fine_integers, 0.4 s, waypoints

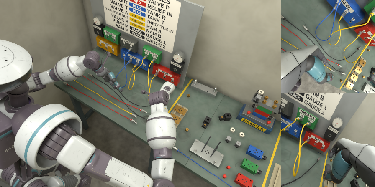R 699 -347 963, 26 6 -96, 96 -4 26, 15, tips 24 33 133, 26 83 135, 8 54 93. L 574 -86 967, -15 -90 -40, -39 -32 86, 16, tips 22 -32 153, 23 -83 155, 9 -54 93. Base. Camera -68 -651 2067, 50 32 -80, 56 -83 2
69858,-34745,96258,21385,20780,3541,1511,2418,3319,13307,2562,8345,13510,839,5395,9318,57370,-8559,96655,19257,-4978,1076,1600,2174,-3242,15329,2282,-8328,15471,861,-5435,9260,0,0,0

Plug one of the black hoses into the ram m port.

71259,-34086,94695,15584,23469,2382,1556,2405,3277,13385,2564,8362,13535,841,5411,9354,57370,-8566,96658,19258,-4980,1077,1565,2164,-3174,15337,2268,-8305,15468,857,-5453,9225,3,-14,-3
